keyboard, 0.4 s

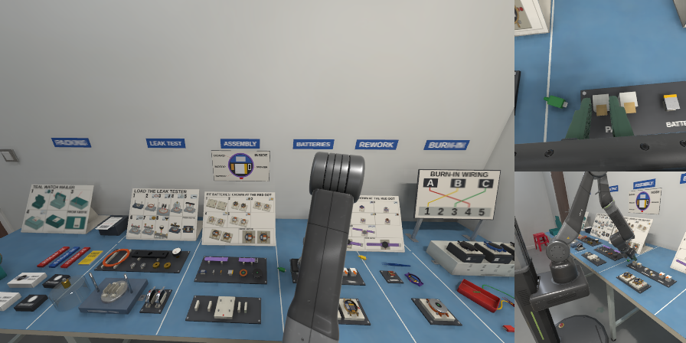R 194 682 578, 3 78 62, 100 0 -4, 22. Base. Camera 742, 0 35 94, 100 0 0

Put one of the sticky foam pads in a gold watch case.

> f1
